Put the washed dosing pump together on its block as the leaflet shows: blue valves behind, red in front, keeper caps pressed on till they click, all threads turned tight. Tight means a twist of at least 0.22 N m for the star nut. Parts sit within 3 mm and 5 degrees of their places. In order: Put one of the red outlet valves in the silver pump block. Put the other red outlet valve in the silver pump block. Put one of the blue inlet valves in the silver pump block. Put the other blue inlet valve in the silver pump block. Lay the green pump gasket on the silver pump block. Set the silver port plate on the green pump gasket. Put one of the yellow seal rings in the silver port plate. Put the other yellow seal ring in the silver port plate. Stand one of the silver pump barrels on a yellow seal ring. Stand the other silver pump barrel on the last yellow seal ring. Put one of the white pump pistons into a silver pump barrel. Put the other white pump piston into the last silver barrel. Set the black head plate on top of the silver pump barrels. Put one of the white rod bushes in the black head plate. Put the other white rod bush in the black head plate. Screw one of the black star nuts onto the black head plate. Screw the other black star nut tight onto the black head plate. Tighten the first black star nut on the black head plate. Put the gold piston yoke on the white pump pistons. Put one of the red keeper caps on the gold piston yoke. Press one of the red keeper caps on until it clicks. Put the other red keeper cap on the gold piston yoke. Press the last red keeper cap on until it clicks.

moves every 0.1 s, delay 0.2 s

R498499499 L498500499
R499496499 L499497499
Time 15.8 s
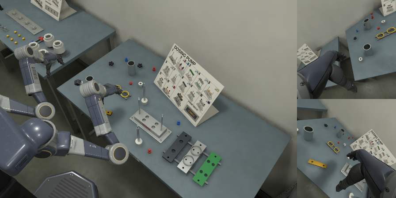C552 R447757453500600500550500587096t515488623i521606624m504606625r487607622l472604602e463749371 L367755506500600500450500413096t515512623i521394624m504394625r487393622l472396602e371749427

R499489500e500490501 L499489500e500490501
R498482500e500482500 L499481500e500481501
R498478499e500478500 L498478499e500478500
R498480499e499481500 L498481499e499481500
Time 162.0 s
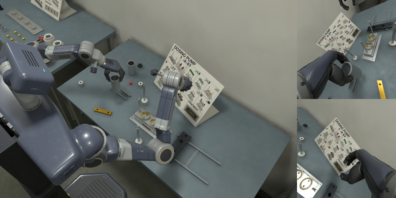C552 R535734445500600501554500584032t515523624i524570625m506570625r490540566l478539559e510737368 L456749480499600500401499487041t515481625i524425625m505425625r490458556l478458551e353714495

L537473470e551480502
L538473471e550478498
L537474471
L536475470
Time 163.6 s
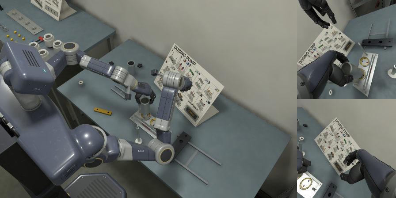C552 R535734445500600501554500584032t515523624i524570625m506570625r490540566l478539559e510737368 L495763451500600500401500487041t515481624i524425625m506425625r490457556l478458551e401711490

hold
hold
hold
hold
hold
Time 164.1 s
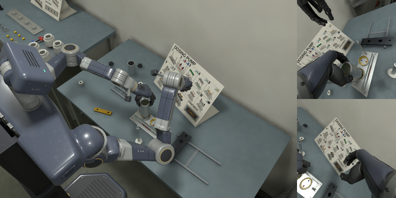C552 R535734445500600501554500584032t515523624i524570625m506570625r490540566l478539559e510737368 L494765451500600500401500487041t515481624i524425625m506425625r490457556l478458551e401714490

hold
hold
hold
R497499500
R496499500
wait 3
L500499500
L500500500499500500500
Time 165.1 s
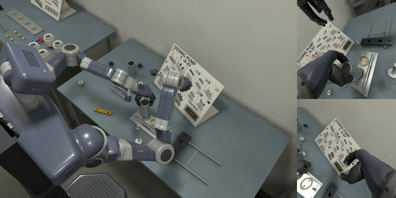C552 R535734445500600501554500584032t515523624i524570625m506570625r490540566l478539559e510737368 L494765451500600500401500487041t515481624i524425625m506425625r490457556l478458551e401714490

L499504500
L499507500
L499509500
L499508499
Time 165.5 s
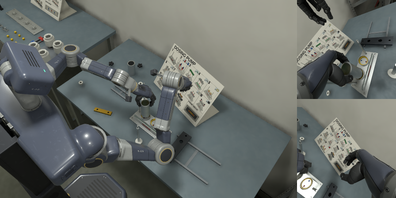C552 R535734445500600501554500584032t515523624i524570625m506570625r490540566l478539559e510737368 L495767451500600499401500487041t515481624i524425625m506425625r490457556l478458551e401715489

L498508499
L498507499e501502499
Le501499500
L499499499
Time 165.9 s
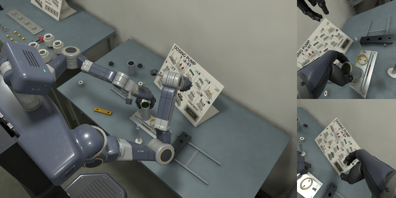C552 R535734445500600501554500584032t515523624i524570625m506570625r490540566l478539559e510737368 L495772451500600499401500487041t515481624i524425625m506425625r490457556l478458551e401717489

hold
hold
R504499506 L498500500t503468490i498517496m500516495
R511499514 Lt501489498i499506499m500506499
R519499522 Lt500501500i500499500m500499500
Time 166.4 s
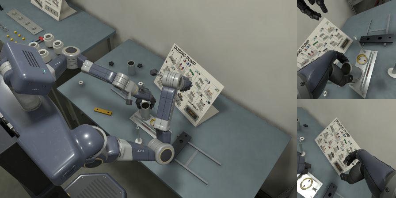C552 R535734445500600501554500584032t515523624i524570625m506570625r490540566l478539559e510737368 L495773451500600499401500487041t515481624i524425625m506425625r490457556l478458551e401717489

R523500526 Lt500502500i500498500m500498500
R519499523 Lt500503500i500497500m500497500
R512499516 Lt500503500i500496500m500496500
R505499507 L498499499t500511500i500488500m500489500r500502504l500502504
